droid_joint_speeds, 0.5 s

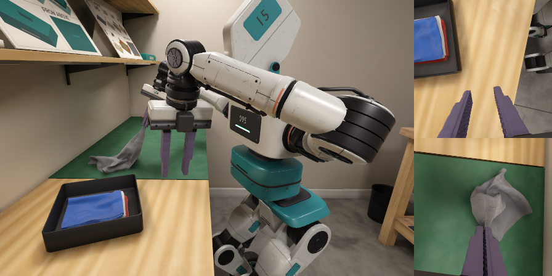R joints 126 74 -96 118 -86 96 -18, 441 -352 182, 40 -5 -92, 80 -47 37, 2. L joints 120 48 -91 98 -62 97 -36, 441 190 202, 5 -20 -98, -100 0 -5, 38. Torso joints 224. Base. Camera 559 679 443, -36 -88 -31, -93 37 2

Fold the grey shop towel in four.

[0.36, 0.01, 0.13, 0.05, 0.07, 0.20, -0.17, 1.00, 0.00, 0.00, 0.00, -0.01, 0.00, 0.00, 0.00, 0.70, -0.002, 0.000, 0.000, 0.000]
